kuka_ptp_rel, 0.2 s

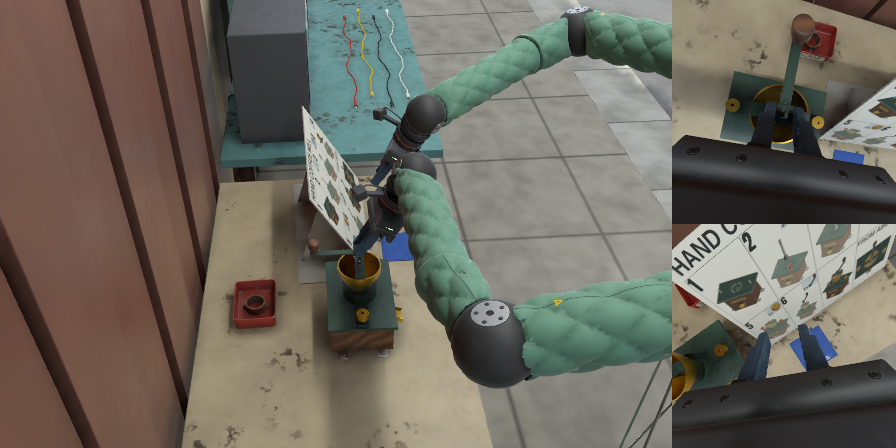R joints 59 64 -71 112 -133 72 65, 790 -416 259, 48 -12 -87, -24 -97 0, 36. L joints 78 10 -95 91 -133 83 93, 820 -173 247, 51 7 -86, 13 -99 0, 22. Torso joints 847. Camera 748 927 1220, 8 -77 -64, -100 -9 -3

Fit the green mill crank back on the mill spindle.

L: PTP_REL {A1 -0.21, A2 -0.02, A3 -0.13, A4 -0.09, A5 -0.21, A6 -0.15, A7 0.08}
L: GRIP(12.3)
